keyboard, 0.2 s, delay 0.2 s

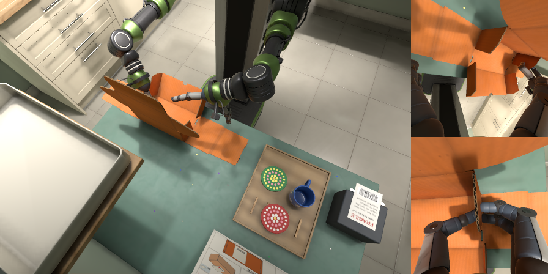R -294 704 445, -18 88 -43, -89 4 46, 0, tips 0 -6 127, 12 9 129, -12 8 131. L -43 623 371, -44 89 5, -88 -45 14, 126, tips 0 103 127, 12 -101 130, -12 -102 129. Base. Camera 753, -5 91 40, 100 5 0

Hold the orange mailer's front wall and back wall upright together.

R> thumb 0 0 1 middle 0 -1 -1 L> d10 f3 s1 i11 q9 j2
